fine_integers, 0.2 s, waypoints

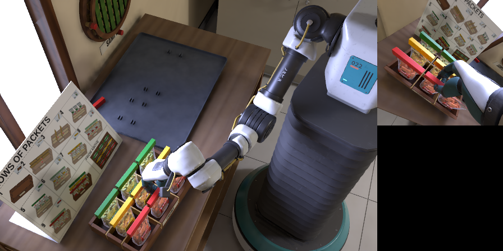R 580 -324 945, 5 13 -99, 23 -97 -12, 8, tips 17 37 125, 22 61 124, 5 59 121, -10 40 66, -22 39 59. Base. Camera 959 64 2044, -47 -34 -82, -59 80 0
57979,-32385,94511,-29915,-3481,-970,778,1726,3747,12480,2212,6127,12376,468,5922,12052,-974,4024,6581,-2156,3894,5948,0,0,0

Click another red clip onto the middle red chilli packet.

57966,-32313,94819,-29854,-3473,-769,50,1828,6398,11371,2098,4916,11957,496,4795,11471,-974,4029,6658,-2136,3894,5953,3,-3,5
